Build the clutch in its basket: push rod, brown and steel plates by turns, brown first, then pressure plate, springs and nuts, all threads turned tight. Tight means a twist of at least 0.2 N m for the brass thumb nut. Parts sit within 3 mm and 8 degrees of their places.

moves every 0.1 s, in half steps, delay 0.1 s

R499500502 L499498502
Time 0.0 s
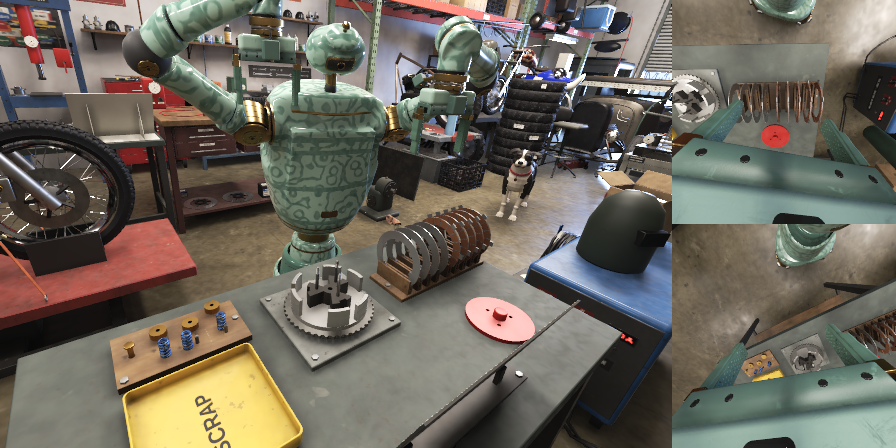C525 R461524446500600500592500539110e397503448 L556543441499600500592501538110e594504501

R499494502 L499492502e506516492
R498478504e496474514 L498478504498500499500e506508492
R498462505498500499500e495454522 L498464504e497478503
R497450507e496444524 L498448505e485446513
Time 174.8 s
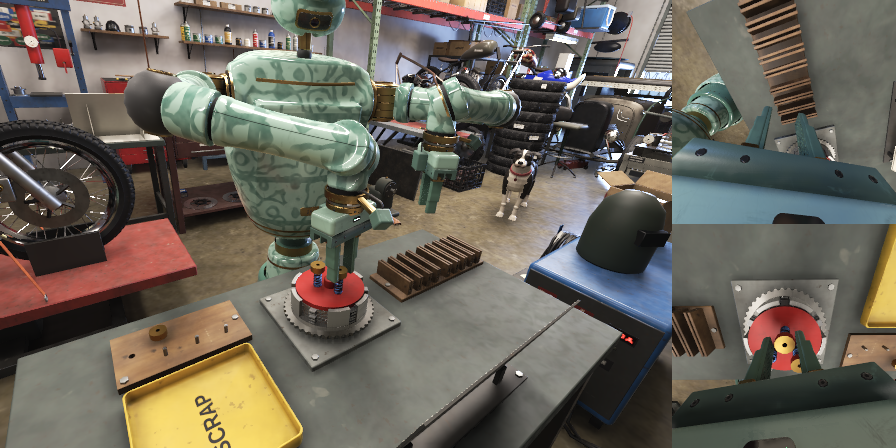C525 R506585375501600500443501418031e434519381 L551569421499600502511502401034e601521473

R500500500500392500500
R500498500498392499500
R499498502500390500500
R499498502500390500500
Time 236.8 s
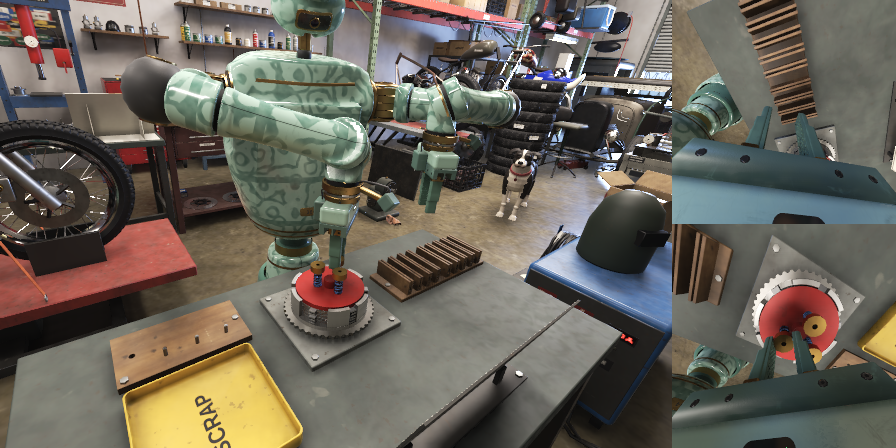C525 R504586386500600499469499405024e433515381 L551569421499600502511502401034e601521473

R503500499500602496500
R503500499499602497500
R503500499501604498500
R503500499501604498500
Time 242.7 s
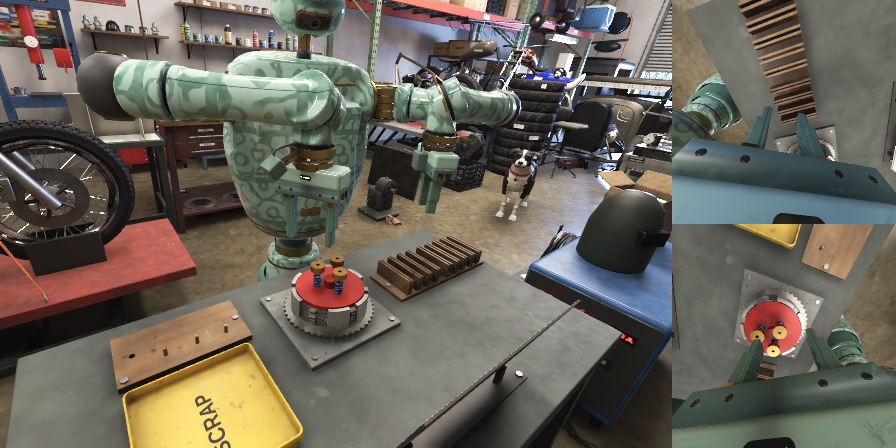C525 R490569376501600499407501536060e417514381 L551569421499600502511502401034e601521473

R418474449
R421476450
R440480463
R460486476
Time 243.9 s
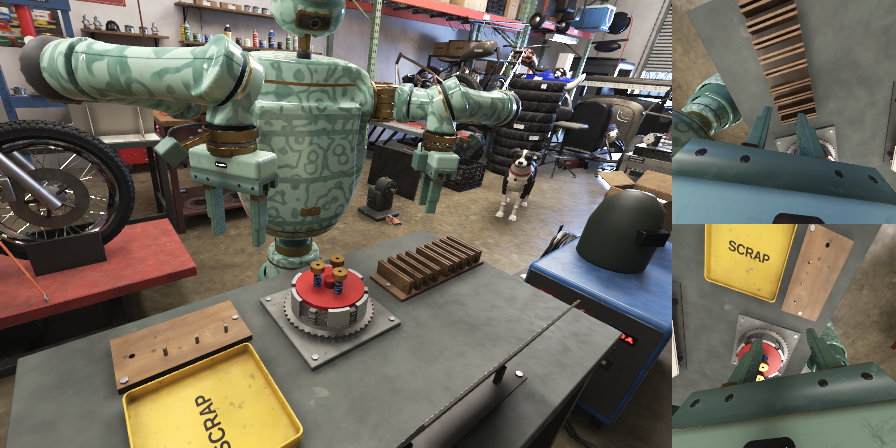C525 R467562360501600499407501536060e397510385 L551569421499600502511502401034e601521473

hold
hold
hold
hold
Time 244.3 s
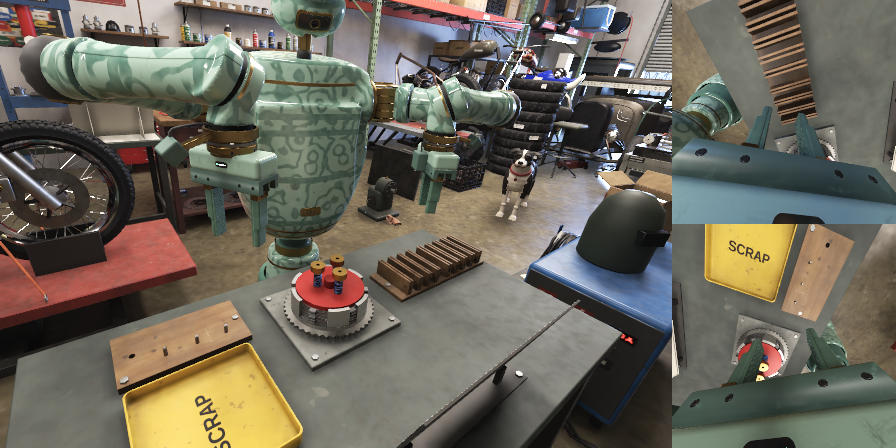C525 R467562360501600499407501536060e397510385 L551569421499600502511502401034e601521473

done
